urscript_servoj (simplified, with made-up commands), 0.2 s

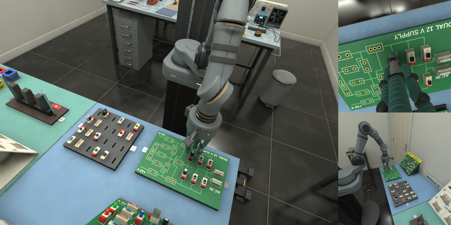R joints -48 34 21 128 -9 35 154, 445 183 862, 1 0 -100, -50 86 0, 26. Torso joints 709. Base. Camera 843 193 1466, -65 -20 -73, -39 92 9
servoj([-0.8323, 0.5967, 0.3743, 2.2399, -0.1526, 0.6046, 2.6917])
rq_move(203)
set_torso([0.709])
set_base([0.000, 0.000, 0.0000])

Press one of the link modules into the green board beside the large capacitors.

servoj([-0.7953, 0.5802, 0.2893, 2.2097, -0.1934, 0.7500, 2.6328])
